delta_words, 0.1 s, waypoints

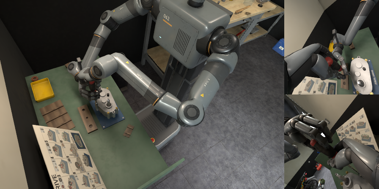R -150 725 502, 94 0 -33, -33 0 -94, 4, tips 17 36 123, 24 57 125, 6 57 125, -14 57 121. L -175 669 508, 0 100 0, 88 0 -47, 42, tips 17 -18 124, 26 -76 124, 6 -76 124, -13 -40 66. Base. Camera 1807, 8 82 57, 99 -10 0

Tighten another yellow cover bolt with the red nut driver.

R up 1 tipaway 0t500501500i500501500m500500500r500500500 L up 1 ccw 19 open 1t500500500i500499500m500500500r500500500 B500500500
